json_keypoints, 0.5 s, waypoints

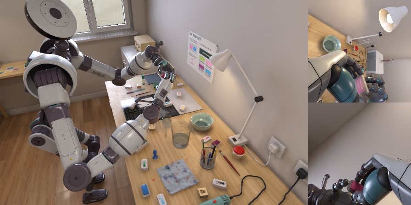R 660 -225 410, 42 91 -2, 56 -24 79, 23, tips 22 35 153, 34 78 155, 9 79 155. L 673 -195 408, -38 -92 -1, -72 29 63, 59, tips 21 -18 153, 34 -96 155, 9 -97 154. Base. Camera 349 -1173 935, 20 80 -57, 96 -27 -5
{"right": {"points": [610.1, -334.3, 411.8, 648.2, -220.2, 392.4, 672.4, -230.6, 426.6], "thumb": [22.0, 35.3, 153.3], "index": [34.0, 78.3, 155.1], "middle": [9.1, 79.3, 155.0]}, "left": {"points": [718.3, -83.9, 408.9, 644.2, -183.4, 432.5, 701.1, -206.4, 383.3], "thumb": [21.4, -17.7, 153.3], "index": [34.1, -96.5, 154.6], "middle": [8.8, -96.9, 154.4]}, "base": [0.0, 0.0, 0.000]}

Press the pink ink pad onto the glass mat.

{"right": {"points": [611.8, -331.7, 412.6, 654.0, -219.3, 398.2, 670.2, -226.2, 421.1], "thumb": [22.4, 48.1, 150.1], "index": [33.2, 73.4, 153.4], "middle": [8.5, 69.7, 151.1]}, "left": {"points": [718.7, -82.9, 407.5, 649.2, -183.8, 427.5, 695.0, -203.2, 387.9], "thumb": [22.6, -42.1, 149.3], "index": [32.5, -83.2, 152.8], "middle": [8.7, -84.5, 151.6]}, "base": [-13.6, -30.2, -0.140]}
